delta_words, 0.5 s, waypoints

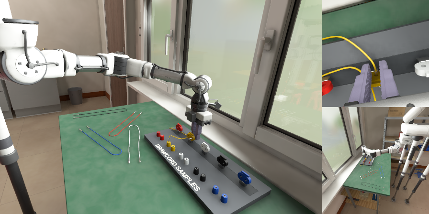R 160 398 684, -1 100 0, 48 0 -88, 15. Base. Camera 452, 1 37 93, 100 -3 0

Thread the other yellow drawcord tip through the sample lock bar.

R left 13 up 28 near 9
